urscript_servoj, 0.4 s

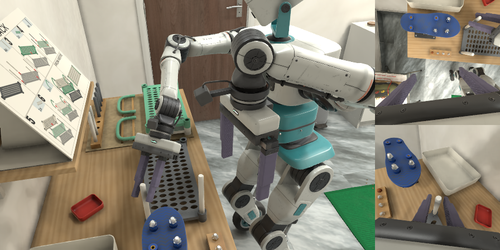R joints 99 -5 -109 66 -102 37 42, 623 187 150, 52 47 -71, 67 -75 0, 36. L joints 141 57 -118 83 -66 109 -157, 439 400 344, 0 0 -100, 0 -100 0, 128. Torso joints 336. Base. Camera 709 802 786, -29 -78 -56, -92 39 -5
servoj([1.7290, -0.0842, -1.9094, 1.1456, -1.7817, 0.6517, 0.7378]) # right
rq_move(184) # right
servoj([2.4561, 0.9973, -2.0566, 1.4412, -1.1557, 1.9073, -2.7406]) # left
rq_move(0) # left
set_torso([0.336])
set_base([0.000, 0.000, 0.0000])

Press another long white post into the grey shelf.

servoj([1.8836, 0.1716, -1.9102, 1.5844, -1.9253, 0.7342, 1.0098]) # right
set_base([0.000, 0.000, 0.0002])
